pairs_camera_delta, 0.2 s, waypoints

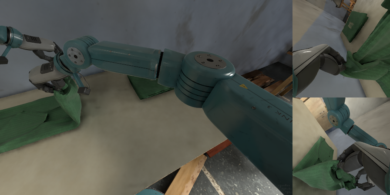R -321 -29 404, -38 38 84, -92 -3 -40, 0, tips 13 42 123, 21 54 125, 4 54 124. L -411 -168 529, -17 33 93, -83 46 -31, 0, tips 14 -42 122, 22 -55 125, 4 -55 125. Base. Head 0 49. Camera 513, 0 -66 -75

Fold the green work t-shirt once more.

R: position x=+0 y=+0 z=+0 rotation rx=+0.0 ry=+0.1 rz=+0.0 thumb thumb_x=+7 thumb_y=+30 thumb_z=-15 index index_x=-2 index_y=-22 index_z=-11 middle middle_x=+1 middle_y=-11 middle_z=-6 | L: position x=+0 y=+0 z=+0 rotation rx=+0.0 ry=+0.1 rz=+0.0 thumb thumb_x=+6 thumb_y=-29 thumb_z=-15 index index_x=-2 index_y=+21 index_z=-10 middle middle_x=+0 middle_y=+10 middle_z=-6 | base forward=-18 left=+42 turn_left=-0.1
